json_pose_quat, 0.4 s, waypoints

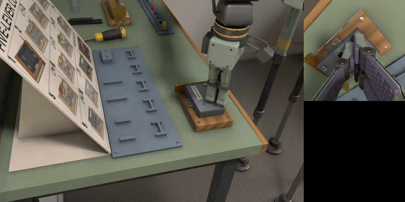R 715 115 64, 0 0 -100, 87 49 0, 0. Camera 1123 472 467, -43 -65 -63, -85 53 3
{"arm": {"position": [0.715, 0.115, 0.064], "rotation": [0.001, -0.507, -0.862, 0.002], "gripper": 0.000}}

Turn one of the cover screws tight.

{"arm": {"position": [0.702, 0.087, 0.064], "rotation": [0.000, -0.089, -0.996, 0.000]}}
